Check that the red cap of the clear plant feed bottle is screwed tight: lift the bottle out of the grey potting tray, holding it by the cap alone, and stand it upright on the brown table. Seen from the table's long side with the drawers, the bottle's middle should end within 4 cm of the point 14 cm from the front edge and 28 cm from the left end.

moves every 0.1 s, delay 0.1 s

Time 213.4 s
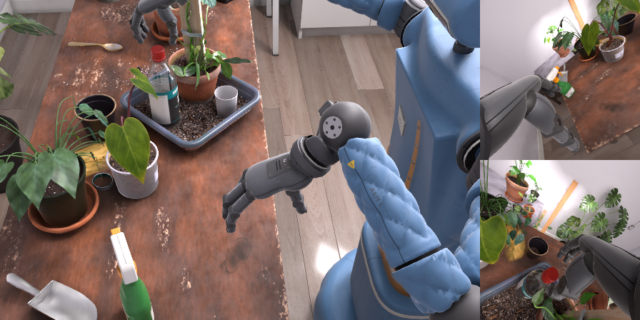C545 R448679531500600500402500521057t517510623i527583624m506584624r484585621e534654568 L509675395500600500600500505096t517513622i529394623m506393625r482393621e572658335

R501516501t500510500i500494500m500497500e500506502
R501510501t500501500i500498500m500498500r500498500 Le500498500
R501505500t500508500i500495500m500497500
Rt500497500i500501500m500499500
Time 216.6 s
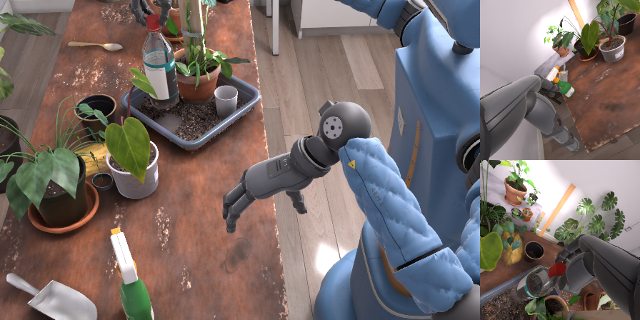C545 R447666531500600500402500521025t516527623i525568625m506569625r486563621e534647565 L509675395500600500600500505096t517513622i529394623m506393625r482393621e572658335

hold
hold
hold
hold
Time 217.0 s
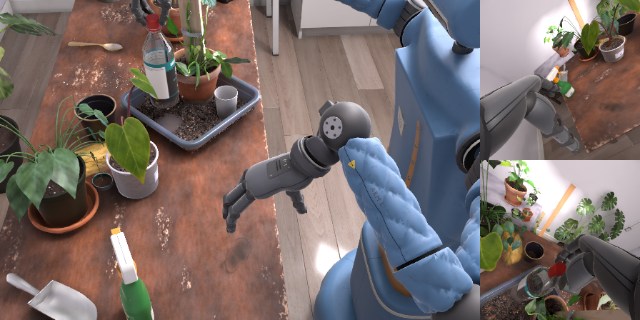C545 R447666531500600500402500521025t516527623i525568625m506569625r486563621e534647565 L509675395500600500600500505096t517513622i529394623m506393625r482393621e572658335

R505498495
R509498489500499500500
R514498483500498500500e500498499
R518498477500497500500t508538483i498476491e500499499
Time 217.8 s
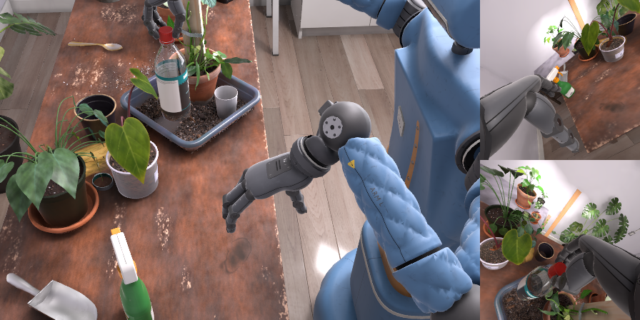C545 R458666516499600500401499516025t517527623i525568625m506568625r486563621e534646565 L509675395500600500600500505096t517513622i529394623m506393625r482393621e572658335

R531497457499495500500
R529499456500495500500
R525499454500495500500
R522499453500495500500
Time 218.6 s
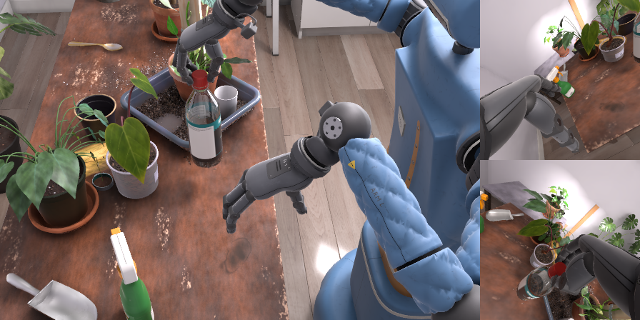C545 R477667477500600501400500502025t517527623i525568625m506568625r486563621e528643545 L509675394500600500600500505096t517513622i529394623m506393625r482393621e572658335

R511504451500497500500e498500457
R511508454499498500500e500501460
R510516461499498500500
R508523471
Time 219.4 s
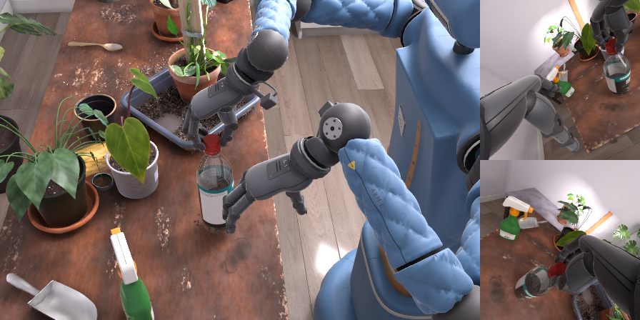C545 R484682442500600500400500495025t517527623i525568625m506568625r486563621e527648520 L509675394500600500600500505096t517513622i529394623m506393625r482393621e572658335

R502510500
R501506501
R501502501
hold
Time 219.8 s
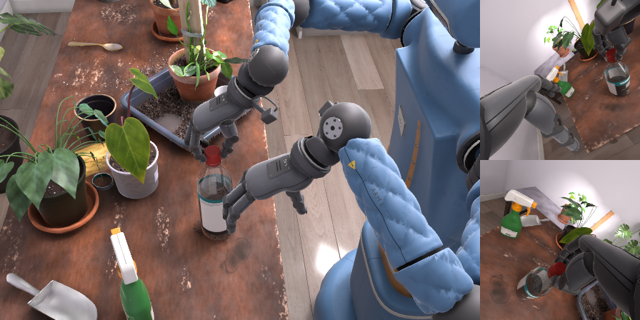C545 R484688442500600500400500495025t517527623i525568625m506568625r486563621e526652520 L509675394500600500600500505096t517513622i529394623m506393625r482393621e572658335

hold
hold
Rt504524492i499485495m500490496
Rt501504499i500497499m500498499
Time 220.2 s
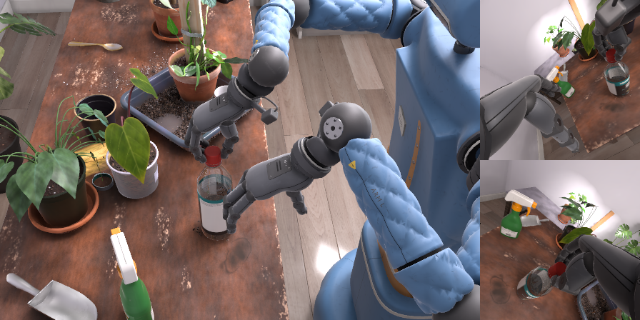C545 R484688442500600500400500495025t517527623i525568625m506568625r486563621e526652520 L509675394500600500600500505096t517513622i529394623m506393625r482393621e572658335

Rt500499500i500501500m500501500r500501500
Rt500499500i500502500m500502500r500502500
R501499502t500499500i500502500m500502500r500503500
Rt500499500i500502500m500503500r500503500
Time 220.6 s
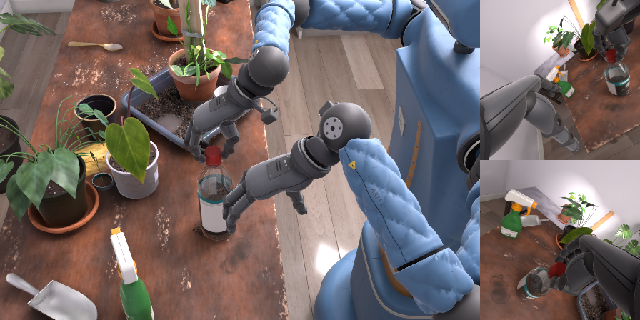C545 R484688442500600500400500495029t517524623i526570625m506570625r486563621e526652520 L509675394500600500600500505096t517513622i529394623m506393625r482393621e572658335

R501498501t500493500i501507500m500507500r499510500
R501496501t500486500i501512500m500511500r499515500
R502491501t500482500i501516500m500514500r499514500
R502484501t500485500i501514500m500514500r498517500e502490498
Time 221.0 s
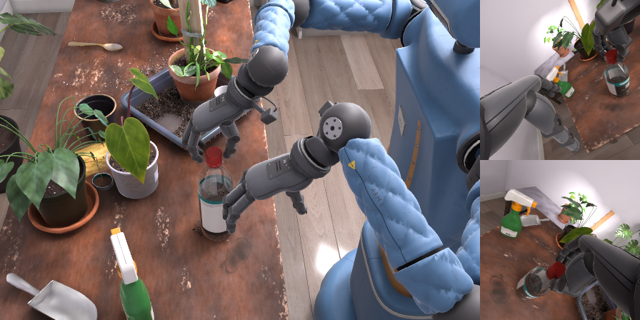C545 R484688442500600500400500495038t517520623i526575625m506575625r485570621e526652520 L509675394500600500600500505096t517513622i529394623m506393625r482393621e572658335

R502474503i501508500m500509500
R502467507t500497500
R503468520
R505473532
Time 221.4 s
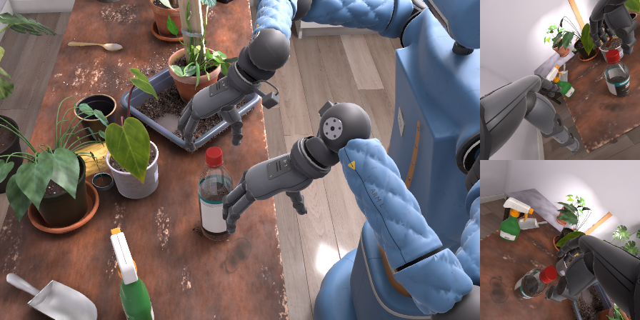C545 R485680442500600500400500495070t517503624i528590625m506590625r484589621e527646520 L509675394500600500600500505096t517513622i529394623m506393625r482393621e572658335

R505480536
R505486532
R505491524e501496520
R504493516
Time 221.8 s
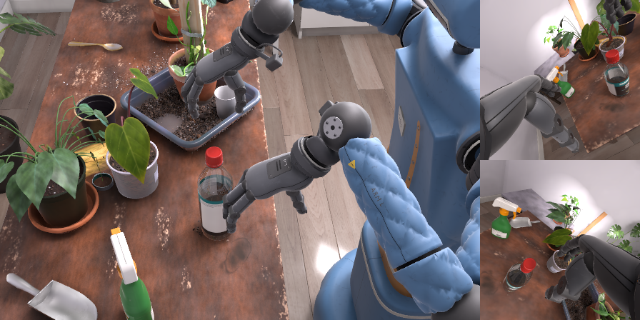C545 R487669457500600500400500495070t517503624i528590625m506590625r484590621e527643532 L509675395500600500600500505096t517513622i529394623m506393625r482393621e572658335

R502496509
hold
hold
hold
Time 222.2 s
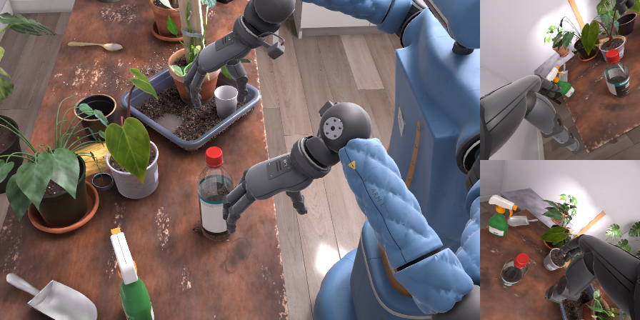C545 R487668461500600500400500495070t517503624i528590625m506590625r484590621e528642536 L509675394500600500600500505096t517513622i529394623m506393625r482393621e572658335

hold
hold
hold
hold
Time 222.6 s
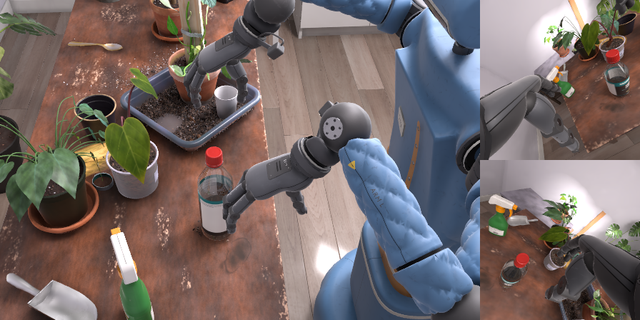C545 R487668461500600500400500495070t517503624i528590625m506590625r484590621e528642536 L509675394500600500600500505096t517513622i529394623m506393625r482393621e572658335

hold
hold
hold
hold
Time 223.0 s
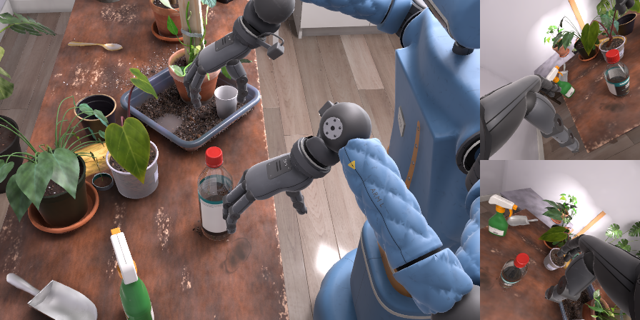C545 R487668461500600500400500495070t517503624i528590625m506590625r484590621e528642536 L509675394500600500600500505096t517513622i529394623m506393625r482393621e572658335

done
